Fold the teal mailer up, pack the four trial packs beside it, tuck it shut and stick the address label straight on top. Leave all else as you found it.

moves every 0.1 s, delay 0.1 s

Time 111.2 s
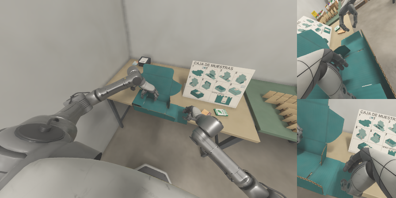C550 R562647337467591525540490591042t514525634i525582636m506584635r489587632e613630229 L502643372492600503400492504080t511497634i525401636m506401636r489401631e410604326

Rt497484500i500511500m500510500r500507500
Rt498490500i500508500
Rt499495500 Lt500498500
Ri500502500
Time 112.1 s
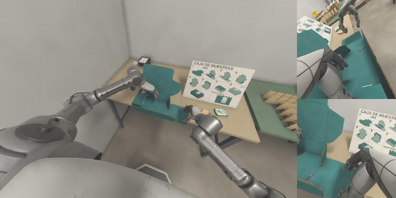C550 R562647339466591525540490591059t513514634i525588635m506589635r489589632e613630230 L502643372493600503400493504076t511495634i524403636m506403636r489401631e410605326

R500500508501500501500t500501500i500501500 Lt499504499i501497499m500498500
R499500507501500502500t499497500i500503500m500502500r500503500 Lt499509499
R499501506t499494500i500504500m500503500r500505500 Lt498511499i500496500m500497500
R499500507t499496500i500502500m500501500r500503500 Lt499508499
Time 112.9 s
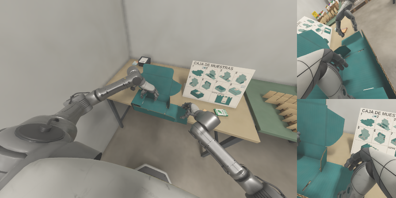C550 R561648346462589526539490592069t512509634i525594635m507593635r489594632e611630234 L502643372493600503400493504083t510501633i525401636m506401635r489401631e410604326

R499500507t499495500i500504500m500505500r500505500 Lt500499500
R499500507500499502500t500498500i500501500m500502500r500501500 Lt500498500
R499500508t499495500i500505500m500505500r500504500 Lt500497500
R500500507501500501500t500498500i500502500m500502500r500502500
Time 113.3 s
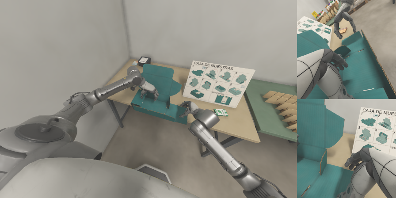C550 R561649349459587526538491592077t511505634i525597635m507597635r489598632e611630237 L502643372493600503400492505083t510500633i525401636m506401635r489401631e410604326

R499501507501500501500t499495500i500505500m500505500r500505500 Lt501496500
R499501507501500502500t500498500i500502500m500502500r500503500
R499500507t499495500i500505500m500505500r500505500 Lt501496500
R499501509501500502500t500498500i500502500m500502500r500502500
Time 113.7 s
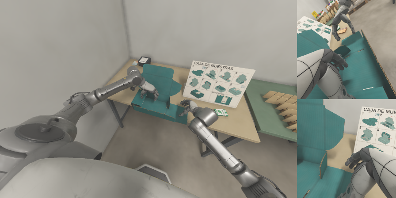C550 R561649353457586527539491592085t510500634i525601635m507602635r489602632e610630238 L502643372493600503400493504080t511498633i525401636m506401635r489401631e410604326

R496502515502499505500t499495500i500505500m500505500r500505500 Lt500497501
R492504519504499509500t499494499i500505500m500507500r500507500
R485506518506498513500
R480509515508498516500i500504500
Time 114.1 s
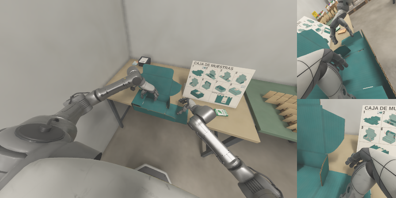C550 R558650360449581529538491592099t509494634i525608635m507609635r488609632e606632241 L502643372493600503400493504079t511496634i525401636m506401635r489401631e410604326

R478510513508499518500i500502500
R474510513508499517500e477511501
R464510514506499513500
R462508511506499508500 Lt500499500
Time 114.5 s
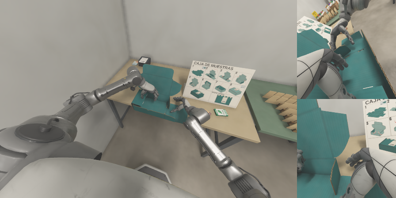C550 R547654366431563535537490592103t509492633i525610635m507611635r488611632e596636242 L502643372493600503400493504079t511496634i525401636m506401635r489401631e410604326

R476505502507500503500
R491504494509500500500
R498505494511500498500
R500505497511500498500 L499494499500500499500
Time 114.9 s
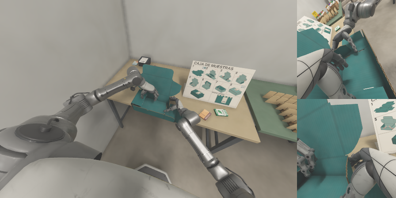C550 R538656367428556540537482591103t509492633i525611635m507611635r488611632e588640239 L502643372493600503400493504079t511496634i525401636m506401635r489401631e410605325

R500504499 L496477499500498498500
Rt500500501 L490468500499494498500t500503500i500497500m500497500r500497500
L481477500498488497500t499507500i500493500m500493500r500493500
L474490498497484495500t498510500i500491500m500490500r500491500
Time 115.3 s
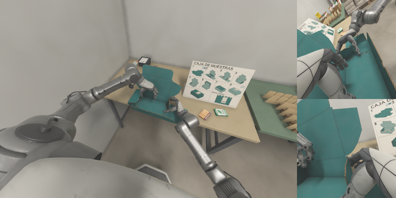C550 R538656368428554544537476590103t509492633i525611635m507611635r488611632e587641238 L499634372495600502400495498081t511497634i525400636m507400635r489399631e405602325

Ri500498501 L471496497497482494500m500493500
L471498497498482494500i500497500
L472498497498482494500
L472498497497482495500
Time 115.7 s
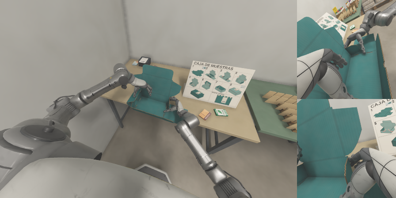C550 R538656368428554544537477590104t509491633i525612635m507611635r488611632e587641238 L486632371505600498405505469099t509506634i525391636m507392635r489391631e393604314

Ri501497501 L472498497497481495500
L477499497498484496500
Rt500501500 L488499498499492498500e494506486
Ri500497501
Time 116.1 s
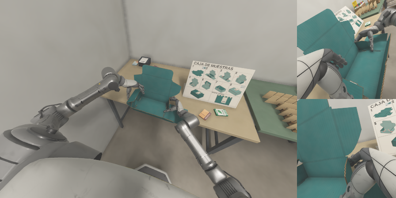C550 R538656368428554544537477590103t509492633i525611635m507611635r488611632e587641239 L477632370512599497414509450099t509506634i525391636m507392635r489391631e386606304

Ri500497501 L501500500500500500500
Rt500501500
Rt500502500
Rt500503500
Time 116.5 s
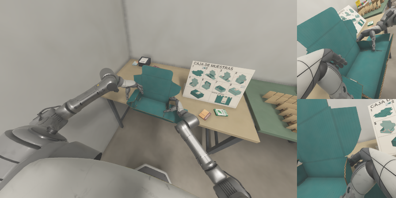C550 R538656368428554544537477590104t509491633i525611635m507611635r488611632e587641238 L477632370512599497414509449099t509506634i525391636m507392635r489391631e386607304

Rt501505501
L501499499
hold
Ri499497500 L501499499
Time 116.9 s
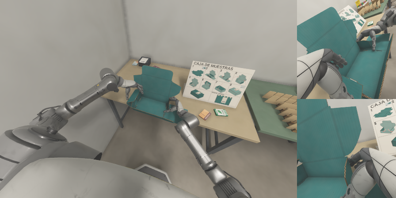C550 R538656368428554544537477590103t509491633i525611635m507611635r488611632e587641238 L477632370512599497414509449099t509506634i525391636m507392635r489391631e386607304

hold
hold
Ri500501500
hold
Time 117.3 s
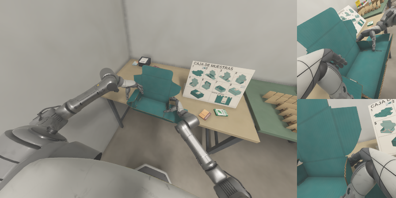C550 R538656368428554543537477590102t509492633i524608635m507611635r488611632e588641239 L477632370512599497414509449099t509506634i525391636m507392635r489391631e386607304

hold
L493500499499496496500
Ri501499500 L483500498498490491500
R500505500503500498500i501500500 L477501497497487488500
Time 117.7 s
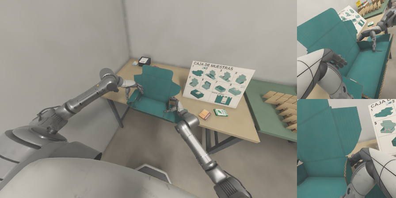C550 R538656368428554543537477590103t509492633i524610635m507611635r488611632e587641239 L475632370516599497417512446099t509506634i525391636m507392635r489391631e383608299

L476501497496487487500
R500505500504501498500 L476502497496487487500
L477502498497486488500
L478502497497486488500
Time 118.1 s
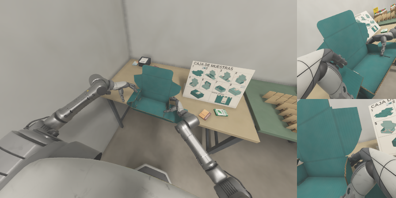C550 R538656368428554544537476590103t509492633i525611635m507611635r488611632e587641238 L466632369536593497432523430099t509506634i525391636m507392635r489391631e379612284

L478503497497487488500
R500505500 L479506497497487488500
R500505500504500498500 L481509496496486488500
L484513496495486488500
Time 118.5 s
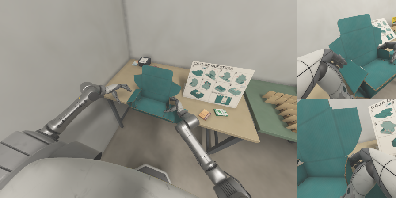C550 R538656368428554544537476590103t509492633i525611635m507611635r488611632e587641238 L457634368552585501453530417099t509506634i525391636m507392635r489391631e379617270

R500505500i500498501 L486515495495486489500
L486517495496486489500
L487519494496486489500
R500505500504501498500 L491523494495486489500e524522471
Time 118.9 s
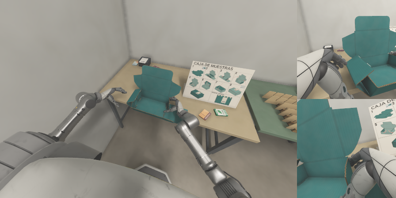C550 R538656368428554544536475590103t509492633i524611635m507611635r488611632e587641238 L451640367565575508476530408099t509506634i525391636m507392635r489391631e384625256

L497529494494486489500e530524473
L507535493495488491500e537526475
R500505500503500498500 L516540492495489493500e542525477
Ri501498500 L523530491497492496500e539521482
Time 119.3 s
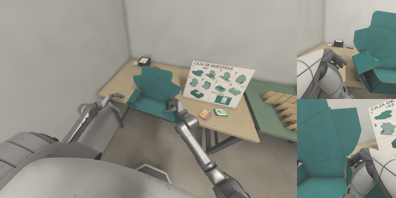C550 R538656368429554545537474589103t509492633i524610635m507611635r488611632e587641238 L452655364574565516501524403099t509506634i525391636m507392635r489391631e399635246

L525515490499496500500e532515487
L523498492499499503500e527512493
Ri501500500 L520486495498499505500e525511500
Ri501501500 L516483499493497506500
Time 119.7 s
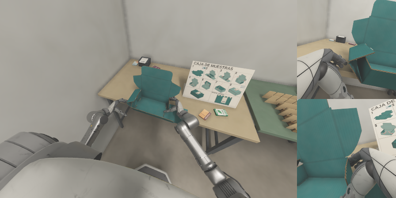C550 R538656368429554545536473589102t509492633i525609635m507611635r488611632e586641238 L462657361572567518504522402099t509506634i525391636m507392635r489391631e411640242

L513485503487496505500
L511487506484495504500
L511487507484495505500
Ri500498501 L512488508487496504500
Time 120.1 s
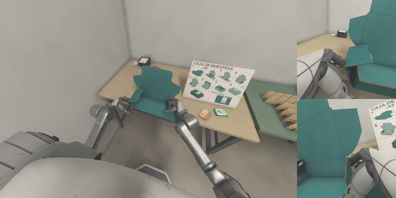C550 R538656368429554545536473589102t509492633i525610635m507611635r488611632e586641238 L466652362567574510510504401099t509506634i524392636m507392635r489391631e419644252

Ri500497501 L513490511491498502500
L514493513495502499500
R500505500503500498500i500496501 L515494515499505497500i501500499
L515496515501507496500i502500499
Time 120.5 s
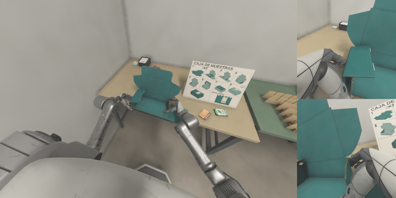C550 R538656368429553546537473589102t509493633i525610636m507611635r488611632e586642238 L471648367566575502511493401099t509506634i524392636m507392635r489391631e421644263

L514497514502507496500
L510495508507506496500
L505493501513504496500t500500499
Ri501496501 L504492498513507496500
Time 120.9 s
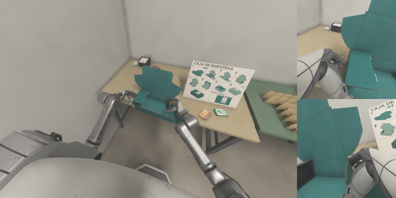C550 R538656368429553546537473589101t509493633i524610635m507611635r488611632e586642237 L476647371570571501502499400099t509507634i525391635m507392635r489391631e420643265

L505494498510510498500i502500501
L506496499507508505500
Ri502495501 L507496498505503513500t500500501
L508496497505500518500i504503501
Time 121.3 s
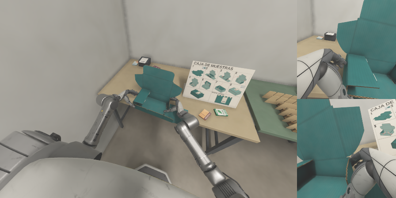C550 R539655368429553546537473589101t509494633i524610635m507611635r488611632e586642237 L477645371568573503492512401101t509507633i522388634m507392635r489391631e417642266

Ri502494502 L508496497505499519500i505505502
Ri502494502 L508498497504499520500t500499500i505506502
Ri501493502 L506499498504499520500i503506502
Ri501491502 L505499498504500520500t500498500i499504501m500501500r500502500
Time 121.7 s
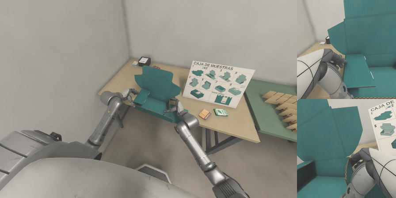C550 R538656368429553546537473589101t509494633i525610635m507611635r488611632e585642238 L478644371545589510490517402100t509507634i527390635m507392635r489391631e421643270

L505499498504500520500t500494501i498505501m500502500r500501500
L506500498505500520500t500492502i497506501m500503500r500505500
Ri501492502 L506501497505501519500t500495501i498504501
L508501497503506517500t500498500r500504500
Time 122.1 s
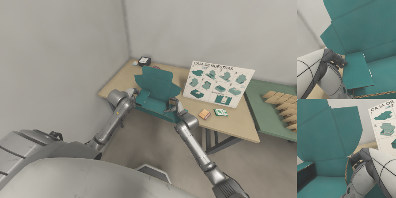C550 R538656368429553546537473589100t509493633i525608636m507611635r488611632e586642238 L479644371519597518485521403094t510502635i525391636m506393635r489394631e423643274

Ri500491502 L509501497502511514500t499501500m501501500
L511502496500516510500i501502500m503501500
L513502494498519507500t499505499i501500500m503499500r500495500
Ri502491502 L512502494497515503500
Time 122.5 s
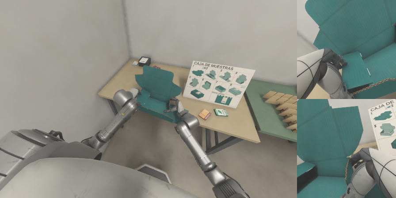C550 R539656368429553546537473589100t509493633i523608636m507611635r488611632e587642237 L481644370503598519468519407096t510503635i525392636m498390635r487397631e419640280

Ri502491502 L509501496498509501500m508503501r502494500
Lm511505501r502495499
Ri503491502 Li500501500m513507501
Lm515503501r503496499
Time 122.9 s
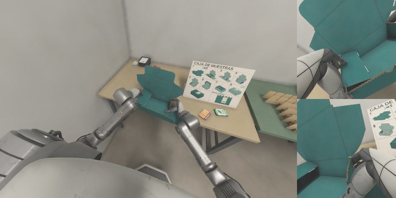C550 R539656368429553546537473589100t509493633i523606636m507611635r488611632e587642237 L482644370502598518462517409102t509507634i525391635m496387634r485394632e418639281

Ri503491502 L504500498502507504500t500495501i500503501m512503501
Ri503490502 L500500500506511509500t500501500i499500500m507503501r502496500
L499499502506516508500t500501500i499500500m508506501r502496499
L498499503502520504500m508505501r502496499
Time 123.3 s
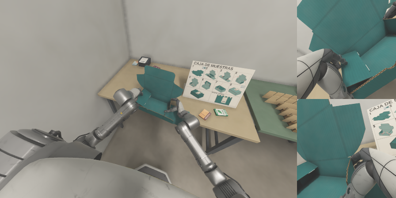C550 R539655368429553547538473589099t509493633i524605636m507611635r488611632e586642237 L480644371495597524452519415100t509507634i526391635m498389635r486395632e413637283

Ri502491502 L498499504499522501500m509504500
L498499503498523500500i499501500m512502500r502497499
L501500502497523499500m509500500
L505501502496523498500t500493501i500505501m508500500r502499499
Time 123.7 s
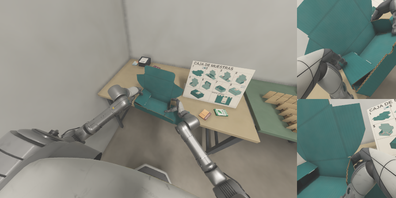C550 R540656368429553546538473589100t509492633i524605637m507611635r488611632e587642237 L478644374500597524430517430097t509507634i525391635m499397635r486395632e401628288

L508502502495523497500t500481503i500511502m508501501
L510503501495523497500t501473501i499516502m508502501r503501499
L511505500494522498500t501469498i499519500m507501501
Ri502494502 L511506499494520498500t500480497m507496501r503504500
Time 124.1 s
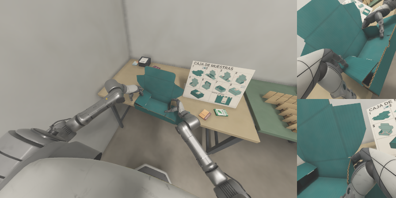C550 R540656367429553546537473589098t509492633i524603637m507611635r488611632e587641237 L479643377509598518415517451053t513480636i524406637m500416633r487396631e393618297

R493505501 L512507498494517499500t497518498i500494498m503485503
Ri503495501 L512508497494515499500t498512499i501503498m505490504r501511500
Ri503494501 L512508497494514500500t498512499i501499498m505484506r501511500e506491518
Ri503495501 L513509497494514500500t500503499i500501500m506476507r501505500
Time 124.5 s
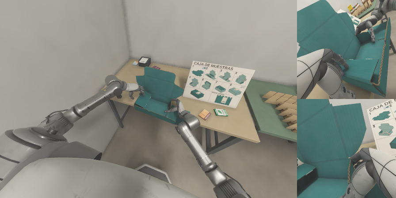C550 R540656368429553546537473589098t509493633i525603637m507611635r488611632e587641237 L482643378514598512407518467052t512487634i525410635m504428628r488406631e391612304

Ri503498501 L513510497495514500500t499506499i500495500m506471507r500499500
L506505502497513501500t500499500i500501500m505485502r500502500
Ri500498500 L503501502498514501500t500500501i500501500m500500501r500501500
Ri499497500 L502501502499515501500t500498501m497500500
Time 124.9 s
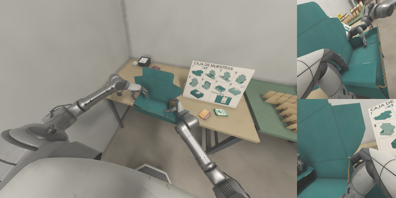C550 R538656368429553546537473589099t509493633i527606637m507611635r488611632e586642237 L485646377515599504402516485070t512489634i525409635m510398636r489408631e394608310

Ri499498500 L502501502500515502500t500498500i500502500m496506499r500502500
Ri499501500 L502501502500514502500i500502500m498507499
Ri500502500 L502501501499510501500t500502499i500501500m500505499
Ri500501500 Lt500494500i500505500m500501500
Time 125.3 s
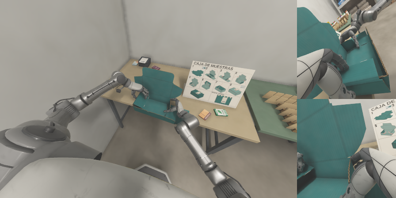C550 R538656368429554545536473589098t509494633i525606636m507611635r488611632e586641237 L486647378514599501401514504064t512488634i525410635m506406635r489410631e397605316

Lt501484499i499510500m500503500
Lt502477497i499513499m500505500
Lt499505500i500496500
Ri500499500 Lt498511500i501491500
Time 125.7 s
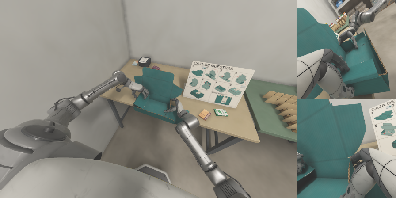C550 R538656367429554545536473589099t509494633i525607636m507611635r488611632e587641237 L486647378514599500401514505047t514478634i524419635m507410635r489410631e397605317

Ri500501500 Lt498513500i501489500
Ri500501500 Li500497500
Lt500499500i500502500m500501500r500501500
L501501498500505502500t500496500i500502500r500504500
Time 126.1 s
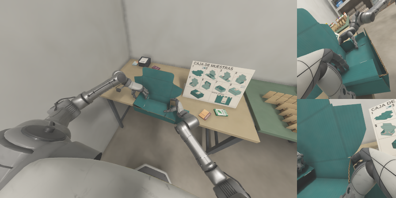C550 R538656368429554545536473589100t509494633i524610636m507611635r488611632e586641237 L486647378514599500401514505063t512490634i525410635m507410635r489410631e397605317

L501503496501512505500t501490500i500504500m500502500r500505500
L501504495501515507500t500492500
L501504494501515507500t500494500
Ri501498500 L501504495500512507500t500494500i500504500m500504500r500502500
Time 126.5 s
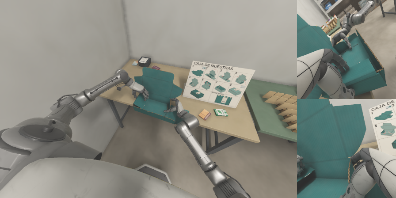C550 R538656368429553545536473589100t509494633i524610636m507611635r488611632e586641237 L486648376506600500403506524053t513482634i525414635m507412635r489415631e401602322

L500505496500509508500t500494500r500504500
L500507498501505508500t500494499i500503500m500504500
Ri501499500 L499508500501502507500t500493499i500503500m500504500r500504500
L499507500501500505500t500494499i500503500m500504500r500503500
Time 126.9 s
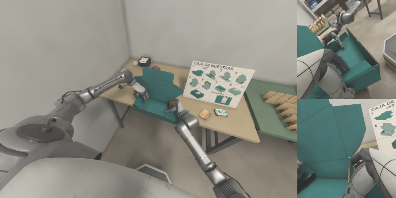C550 R538656368429553546536473589101t509493633i524609636m507611635r488611632e586641237 L485651376495600501405495532047t514479634i525417635m507415635r489419631e404601325

L498508500500500504500t500495500r500501500
Ri502500500 L497509501500500503500t500495500r500501500
L496511501500500503500t500495500r500501500
Ri502500500 L494511502500501501500
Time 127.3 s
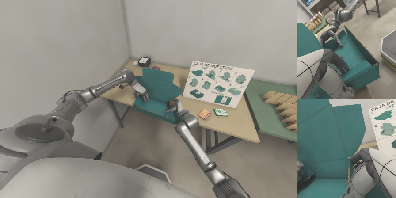C550 R538656368429553546536473589101t509494633i525610636m507611635r488611632e586642238 L485652376493600502406493533045t514478634i525419635m507416634r489419631e405600326

L491511502499502498500
L488512503498502497500t500496499r500501500
L487512503498502496500t500497499
L489511502499501498500t499499499r500501500
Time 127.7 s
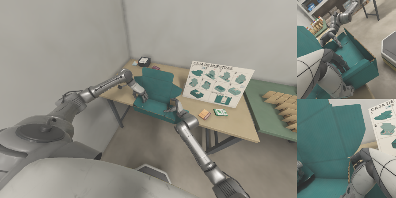C550 R537656368429553545536473589100t509494634i525610636m507611635r488611632e585642238 L483652377501600500407501537045t515474633i525415635m506412635r489417632e403601325

Lt499500500
L493509501t499500500
Ri500499499 Lt499500500
Ri500499499 L494508501t499500500r500501500
Ri500500499 Lt499500500
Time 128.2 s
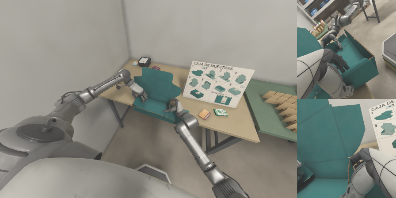C550 R537656368429553546537472589100t509494634i525610636m507611635r488611632e585642238 L482653377503600499407503537046t514475633i525413635m506411635r489416632e403601325

Ri500501499 Lt499500500
Ri500502498 L494507501t499500500
Ri500503498 L495506501t499500500
Ri500504497 L495505501t499500500
Ri501505497 L495504501t499499500
L495503501t499499500
Ri501502500 L496502500t499499500
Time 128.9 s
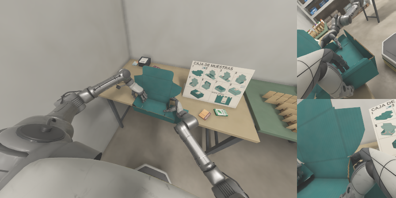C550 R537656368429553546537472589099t510498634i525614633m507611635r488611632e585642238 L482652377502600499407502537045t515474633i525414635m506412636r489416632e403601325

Ri501500501 L496502500t499500500
Ri500498501 Lt499500500
Ri500496502 L497502500t499500500
Ri500495502 Lt499500500r500502500
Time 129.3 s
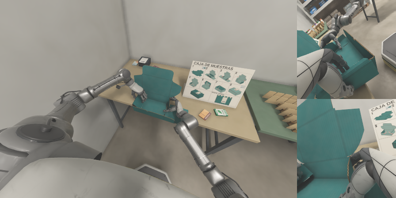C550 R537656368429553546537472589099t510498634i525615634m507611635r488611632e584642237 L482652377501600500407501537045t515474633i525414635m506412636r489416632e403601324

Ri500495502 Lt499500500
Ri500494502 Lt499500500
Lt499500500
Lt499500500
